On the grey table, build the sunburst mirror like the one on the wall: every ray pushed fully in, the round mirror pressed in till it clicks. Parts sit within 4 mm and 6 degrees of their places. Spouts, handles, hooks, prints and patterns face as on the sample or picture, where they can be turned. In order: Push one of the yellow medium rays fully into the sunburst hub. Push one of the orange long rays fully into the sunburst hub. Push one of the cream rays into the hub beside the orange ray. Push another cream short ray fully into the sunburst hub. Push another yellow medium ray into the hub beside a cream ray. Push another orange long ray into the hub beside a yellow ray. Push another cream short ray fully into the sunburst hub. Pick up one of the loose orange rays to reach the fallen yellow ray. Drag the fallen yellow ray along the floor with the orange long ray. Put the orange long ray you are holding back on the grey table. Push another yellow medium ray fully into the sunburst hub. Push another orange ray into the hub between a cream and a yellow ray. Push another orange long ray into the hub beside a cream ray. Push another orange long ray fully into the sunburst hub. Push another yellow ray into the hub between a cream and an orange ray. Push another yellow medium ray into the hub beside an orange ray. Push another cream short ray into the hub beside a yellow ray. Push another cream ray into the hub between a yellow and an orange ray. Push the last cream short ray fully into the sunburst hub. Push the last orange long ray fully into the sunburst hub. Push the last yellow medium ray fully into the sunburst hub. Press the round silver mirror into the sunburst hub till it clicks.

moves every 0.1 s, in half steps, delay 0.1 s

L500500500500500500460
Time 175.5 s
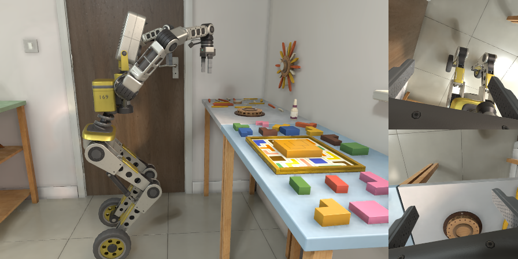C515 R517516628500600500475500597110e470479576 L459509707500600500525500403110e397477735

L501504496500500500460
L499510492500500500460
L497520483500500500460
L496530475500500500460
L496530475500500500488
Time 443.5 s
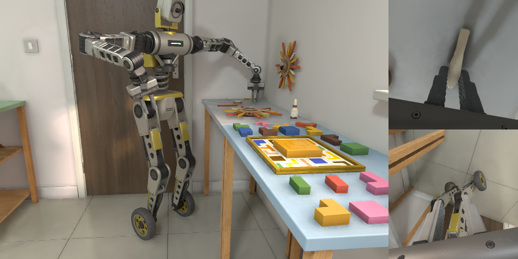C515 R457550526520592534419535454028e390483551 L609572737500600500599500489018e552476752

L489464456
L483480434
L476494413500502500500
L474500400500504500500
L471500394
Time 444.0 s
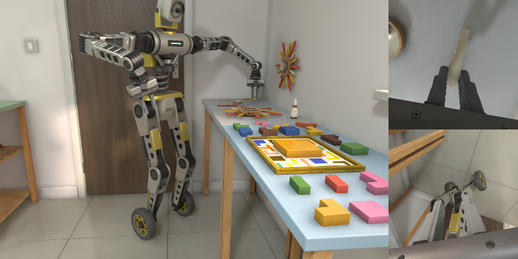C515 R457550526520592534419535454028e390483551 L604565720500600501599500487018e551472753

L472500392498504500500
L471500394
L473500394500504502500
L473500394e525566462
L471500394500504500500e526560454
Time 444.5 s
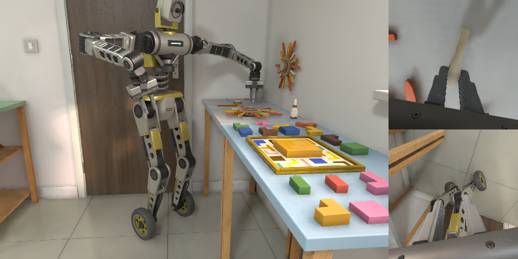C515 R457550526520592534419535454028e390483551 L596565691500600500599500484018e556486748

L471500394
L471502394500504500500
L471502394
L471500394498502500500
L473500394498504500500
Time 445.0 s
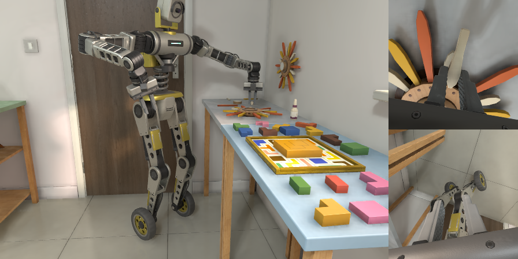C515 R457550526520592534419535454028e390483551 L588565662500600500598500481018e562503732

L471500394
L471500394500504500500
L471500394
L473500394500504500500
L473500396
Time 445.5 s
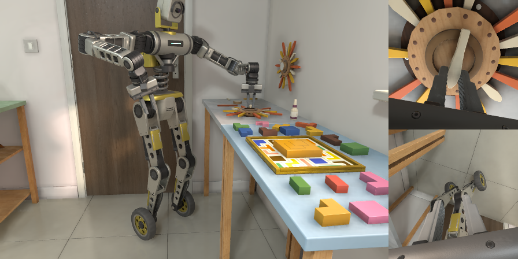C515 R457550526520592534419535454028e390483551 L580565633500600500598500478018e566513707

L472502400498502498500
L473504406498502498490
L480510424
L487518445500502500500
L493526470
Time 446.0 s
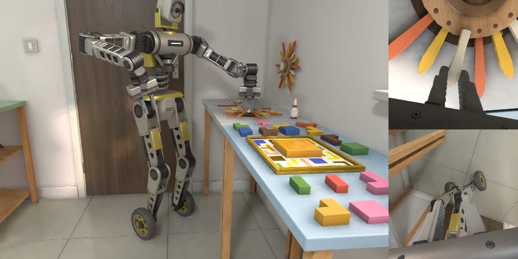C515 R457550526520592534419535454028e390483551 L574567609500600500597500476017e563515682

L496528485
L499522496
L498514500
L500506502
hold
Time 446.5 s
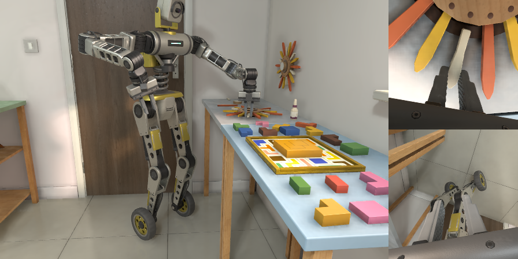C515 R457550526520592534419535454028e390483551 L573573606500600500597500476017e561516677

hold
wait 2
L501500504502496500500
L503502509504492501500
L506502515504492499500
L507502517
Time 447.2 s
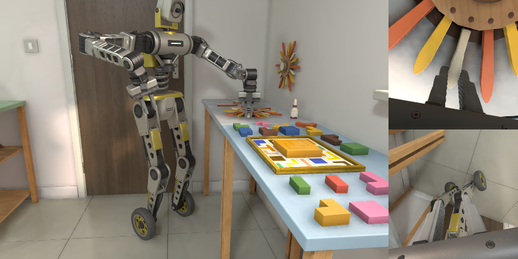C515 R457550526520592534419535454028e390483551 L573573608500600502598500479017e561516677

L505502519
L506504523
L508504528
L508502528
L508502526
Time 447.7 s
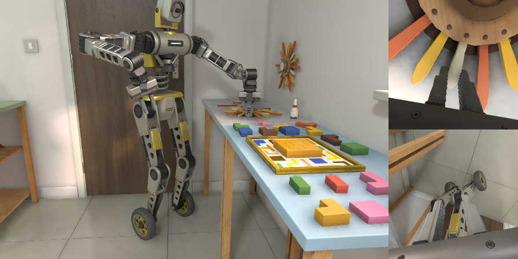C515 R457550526520592534419535454028e390483551 L574573612501600502598500480017e562517682

L508502526504500501500
L510504526
L511506530506498499500
L513508531
hold
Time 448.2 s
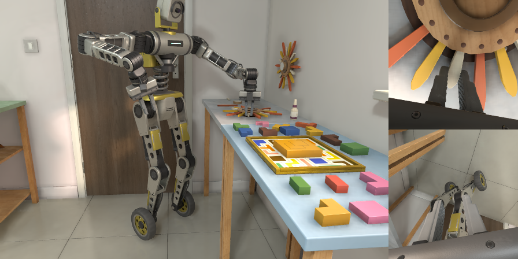C515 R456551526521592535419536454028e390483551 L575573614500600500598500480017e563517686

L513508531
R504498503
R502498502 L510506526
L506504515506498499500
L502502502502500498510
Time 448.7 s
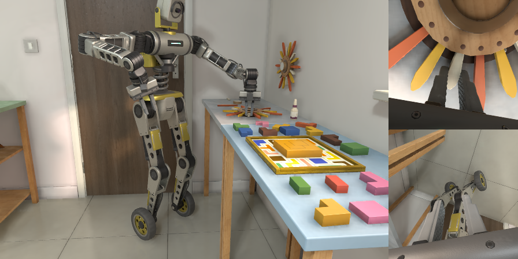C515 R457550526520592535419536454028e390483551 L575573615500600500598500480017e563517686

L500500500500502500508
L500500500
hold
R498500500 L498498498
L498490498
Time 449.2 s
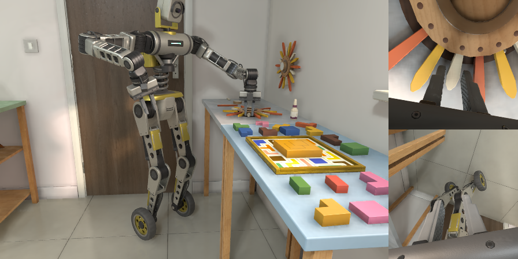C515 R457550526520592534419535454028e390483551 L575573615500600500598500480025e563517686

L500480502
L500470514500498500500
L499466530500498500508
L496474558500498500500e506500558
L494488582500496500500
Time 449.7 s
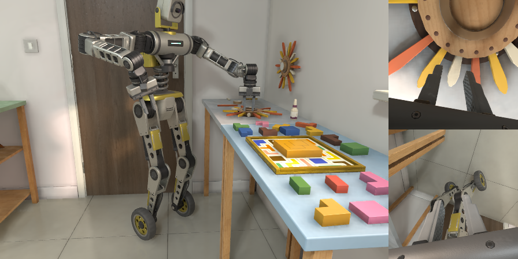C515 R457550526520592534419535454028e390483551 L575566619500600500598500480033e564515689

L493496600500496500500
L494500607500494500500
L494502610502494500500
L494500610502494500500
L492500610502492502500
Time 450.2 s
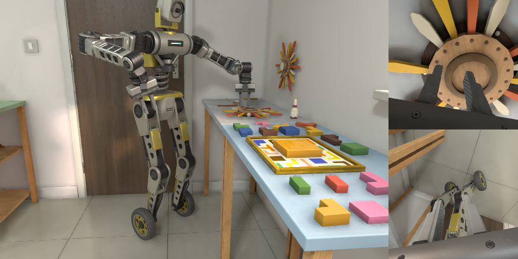C515 R457550526520592534419535454028e390483551 L573565647501600500599499485033e564512716

L492500610500492502500
L492500610500494500500
L494500610500494500500
L494500610500492500500
L494500610502492500500
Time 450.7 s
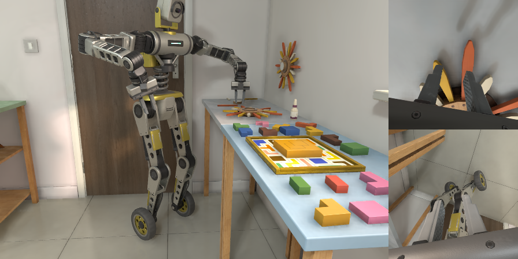C515 R457550526520592534419535454028e390483551 L571565677500600500600500492033e558494743

L494500610502492500500
L494500610500492502500
L494500610500494502500
L494500610500494500500
L494498610500492500500
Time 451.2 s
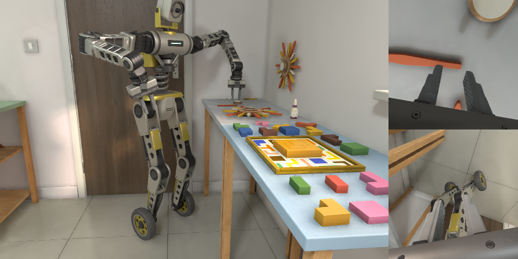C515 R457550526520592534419535454028e390483551 L570566707500600500600500499033e548463754

L494498610500492500500e465442502
L494500610500492500500e467458505
L494502608500494500500e468470507
L494500608500494500500
L494500610502494500500
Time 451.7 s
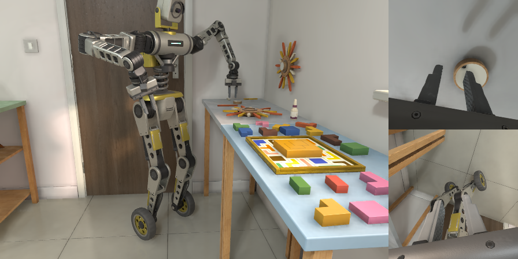C515 R457550526520592534419535454028e390483551 L568565738500600500600500506033e539448755

L492504610502494500500
L493510604500496500500
L493514588500498500500
L495518568500498500500
L497516540
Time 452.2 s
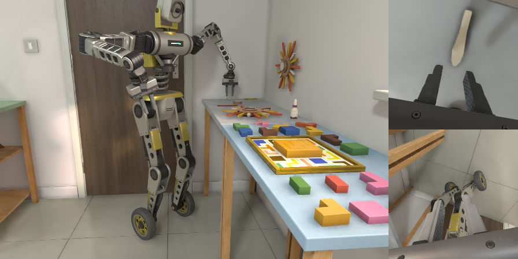C515 R457550526520592534419535454028e390483551 L566568765500600500599500511033e530450761

L499512518
hold
hold
hold
L500512500
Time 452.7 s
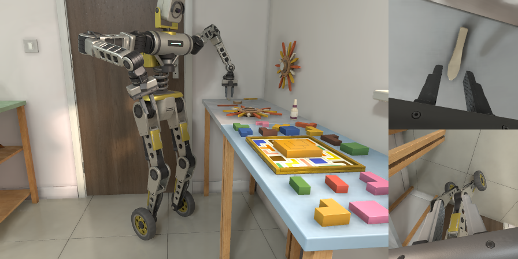C515 R457550526520592534419535454028e390483551 L566570768500600500599500511033e530453762

L500524500
L502526500
L502520500
hold
L500502500
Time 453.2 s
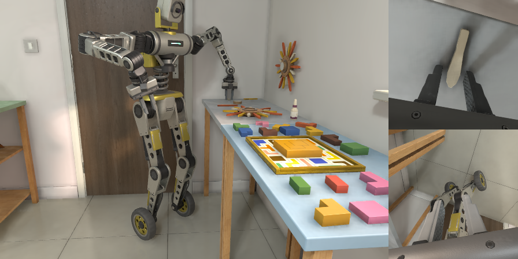C515 R457550526520592534419535454028e390483551 L566575768500600500599500511033e532456762

hold
L500500500502500500482
hold
hold
hold
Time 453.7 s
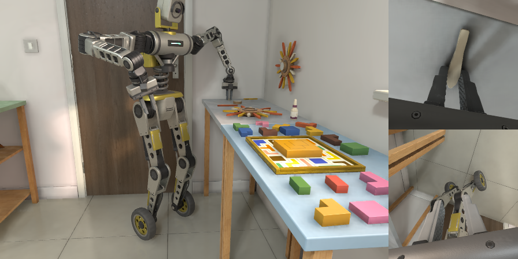C515 R457550526520592534419535454028e390483551 L566575768500600501599500511018e533456762

L500494500
L500484500
L499472494500502500500
L499460482498504500500
L496460461500508500500
L497472435500514500500
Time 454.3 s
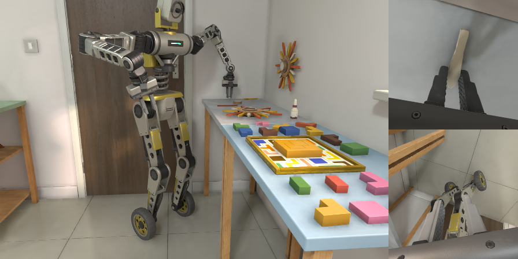C515 R457550526520592534419535454028e390483551 L566571767500600500600500510018e530452762

L497488410500520500500e517478481
R502500500 L495496398500524502500e528486478
L494500391498528502500
L494502390498532500500
L494500390500534500500
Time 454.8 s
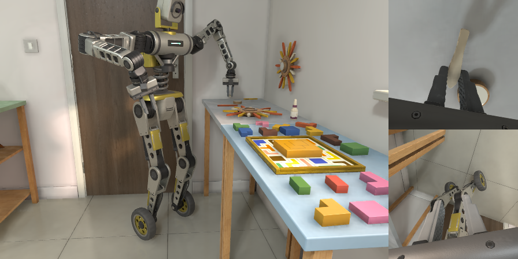C515 R457550526520592534419535454028e390483551 L565565743500600500599500490018e536446756

L492500389500536500500
L492500391500536500500
L490500393498534500500
L490500393498534500500
L488500390500534500500
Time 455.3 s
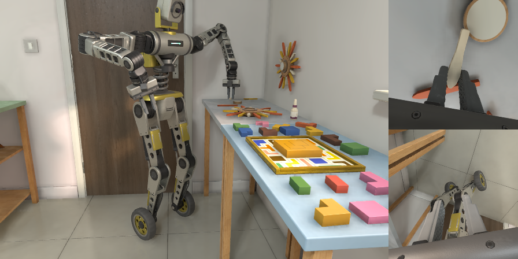C515 R457550526520592534419535454028e390483551 L562565713500600500591500458018e544454754

L486502390500534500500
L486502390498536500500
L486500392500536500500
L483500394500534500500
L481500393500534500500e530628430
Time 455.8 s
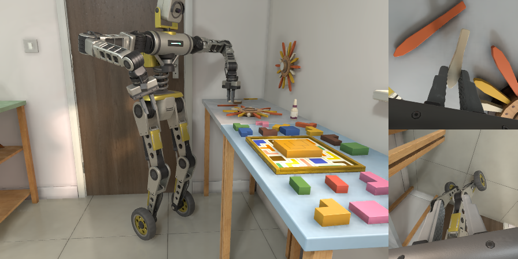C515 R457550526520592534419535454028e390483551 L558565683500600500572500430018e554483750

L480500391500536500500
L480500391500536498500
L477502393500534500500
L476502392500530500500
L475502394500526500500
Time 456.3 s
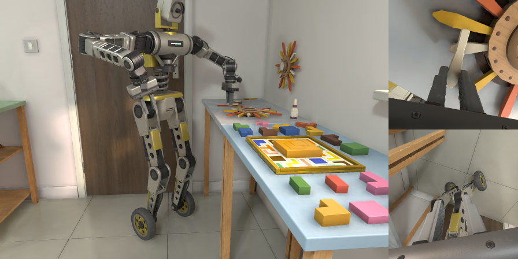C515 R457550526520592534419535454028e390484551 L553565654500600500546500411018e561513725

L479506405498522500490
L484514426498516500500
L490524452498510500500
L494528475500506500500
L497526491
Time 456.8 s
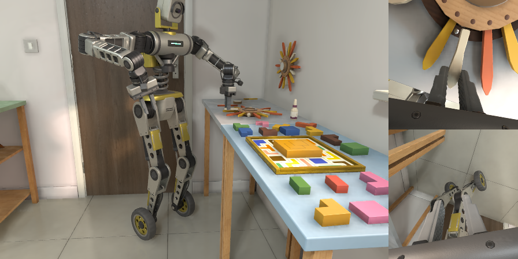C515 R457550526520592534419535454028e390484551 L548568632500600500529500404017e561522702

L498518498
L500510500
hold
hold
hold
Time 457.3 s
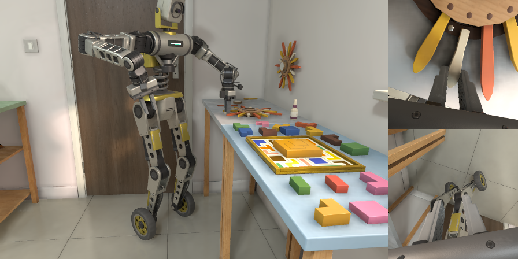C515 R457550526520592534419535454028e390484551 L548573631501600500528500404017e560523701

hold
hold
L500498500
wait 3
L502500502501498494500
L502500500502498488500
hold
hold
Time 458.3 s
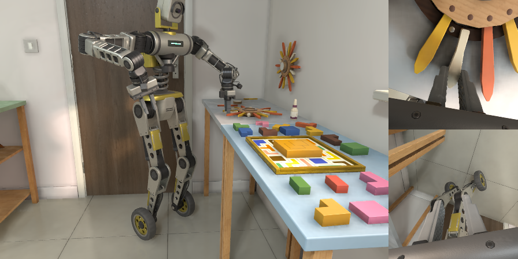C515 R457550526520592534419535454028e390484551 L548572631505600501529500404017e560523701

hold
L504500503
L507500505502498500500
L513500506
L519500505500498498500
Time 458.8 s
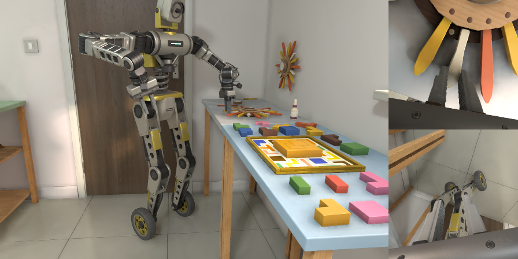C515 R457550526520592534419535454028e390484551 L549572631506600502529500404017e560523701

L521500506
L527500509
L527500509
L527500509
L527500509
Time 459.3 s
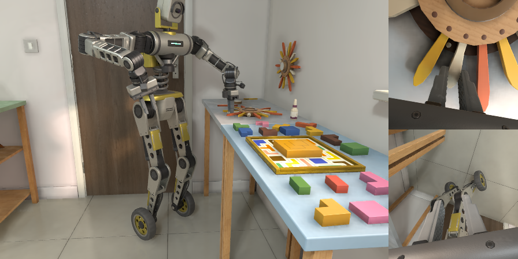C515 R457550526520592534419535454028e390484551 L554572632506600502529500404017e561521703

L527500509501498496500
L529500509
L533500510503496494500
L535500510
hold
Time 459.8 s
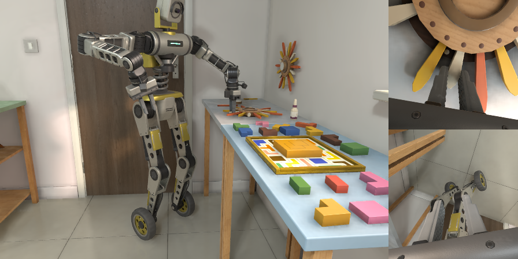C515 R456550526521592534419536454028e390484551 L556572633504600502530500405017e562520704

L529500509502498490500
hold
hold
L515502505501498494500
L506502503500500498510
L504500503500500498507
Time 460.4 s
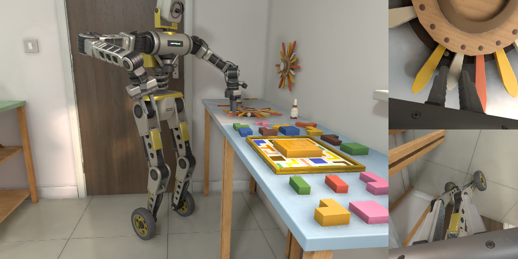C515 R457550526521592534419536454028e390484551 L556572633505600501530500405017e562520704

L498500500
hold
L498498500
L500490500
L500482500
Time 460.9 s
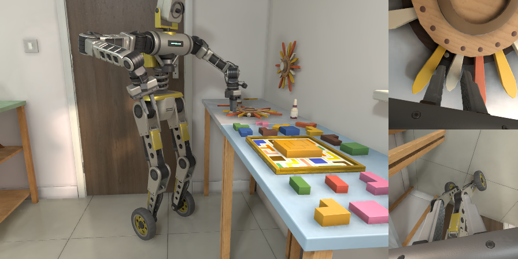C515 R457550526520592534419535454028e390484551 L556572633505600501530500405024e562520704

L500472502500496500500
L499466506500488502508
L498474510500478502500
L497488516498468500500
L496498524498464500500
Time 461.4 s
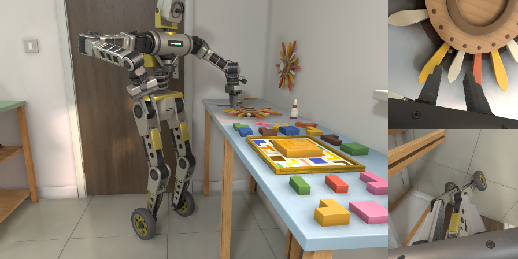C515 R457550526520592534419535454028e390484551 L556565635505600501539500408032e563518705

L497500528498462500500
L495500530498462500500e489508531
L494500534498462500500
L494502536500462502500
L496500536500462502500
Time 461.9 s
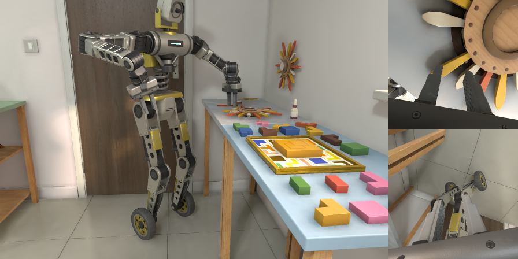C515 R457550526520592534419535454028e390484551 L555565642505600501568498427032e561520713

L494500534498462500500
L494500534498462500500
L494500534500462500500
L494500534500462500500
L494500536498462500500
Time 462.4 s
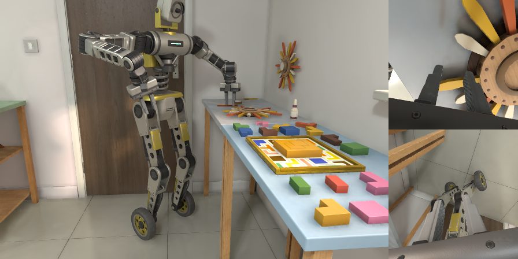C515 R457550526520592534419535454028e390484551 L554565652504600501590497456032e559518722

L496500536498462500500
L494500536500462502500
L494500534500462502500
L494502534498462500500
L494502536498462500500
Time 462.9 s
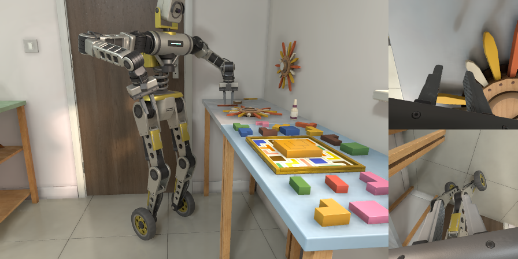C515 R457550526520592534419535454028e390484551 L552565661503600501600497491032e556514732

L496500536500462500500
L494500534500462502500
L494500534498462502500
L494500536500462500500
L494500536500462500500
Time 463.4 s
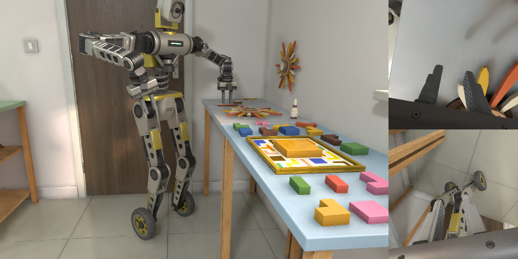C515 R457550526520592534419535454028e390484551 L551565670502600500596498527032e554506742

L494500534500462500500
L496500534500462500500
L496500536498462500500
L494500536498462500500
L494500534500462502500
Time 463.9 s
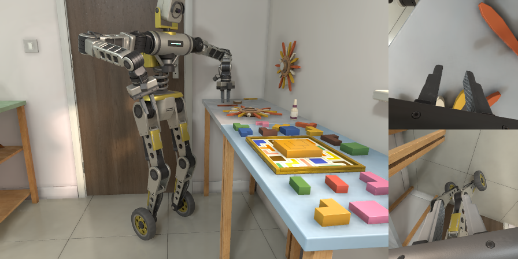C515 R457550526520592534419535454028e390484551 L550565680502600501580498560032e553492749

L494500534500462502500
L494500536500462502500
L494500536500462500500
L494500536500460500500
L496500534500460500500
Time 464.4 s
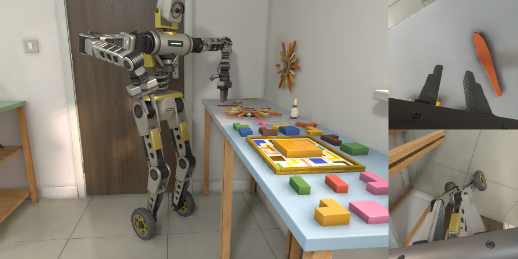C515 R457550526520592534419535454028e390484551 L548565690501600501554499584032e554473750

L496498534500462500500
L494498534500462502500
L494500534500462502500
L495504530500462500500
L496510524500464500500
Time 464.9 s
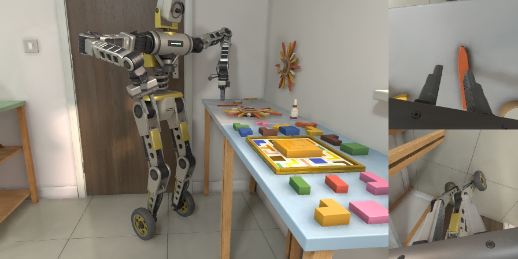C515 R457550526520592534419535454028e390484551 L547565699500600500520500598032e552459749

L497516518500468500500
L498518514500474500500
L499516508500484500500
L501512504500492500500
hold
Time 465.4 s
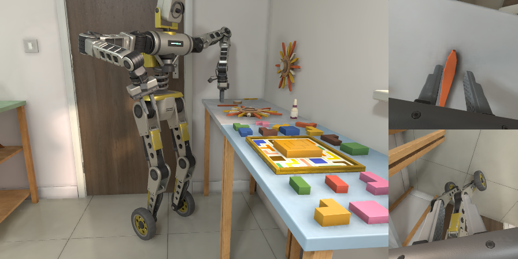C515 R457550526520592534419535454028e390484551 L546569703500600500493500600032e551459750

hold
hold
L503502496
L505506495
L507516495
L505522497
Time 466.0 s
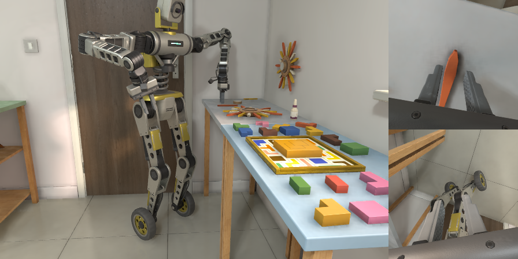C515 R457550526520592534419535454028e390484551 L547570703500600500492500600032e551461750

L503520496500502500500
L500516498
hold
L500502502
hold
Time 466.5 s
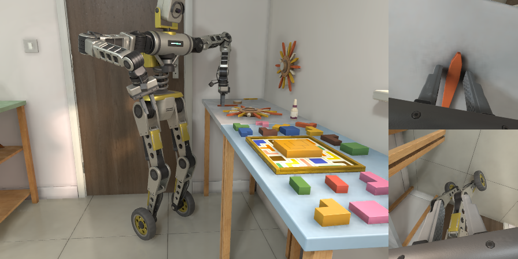C515 R457550526520592534419535454028e390484551 L547575702500600500493500600032e552467751

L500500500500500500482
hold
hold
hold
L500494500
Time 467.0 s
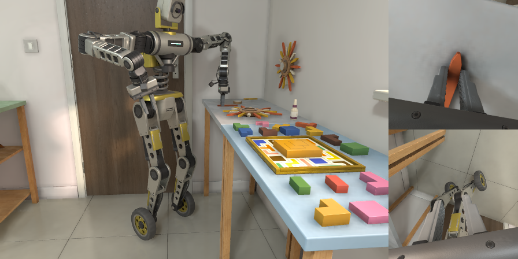C515 R457550526520592534419535454028e390484551 L547575702500600500493500600018e552467751

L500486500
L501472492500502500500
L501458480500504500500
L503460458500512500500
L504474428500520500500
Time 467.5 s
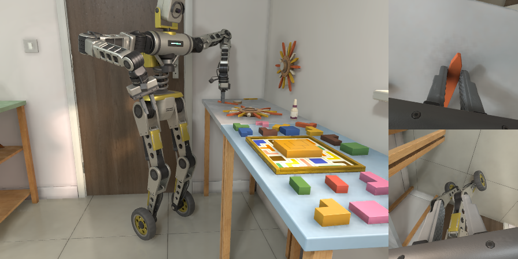C515 R457550526520592534419535454028e390484551 L548568699500600500495500600019e551462750

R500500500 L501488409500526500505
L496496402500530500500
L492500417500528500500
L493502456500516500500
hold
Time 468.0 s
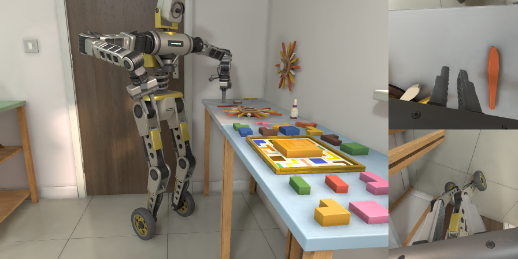C515 R457550526520592534419535454028e390484551 L547565677500600500519500598014e553495748

hold
L500500502500500500518
L499500506500496500500
L499500516500490500500
L500500536500480500500
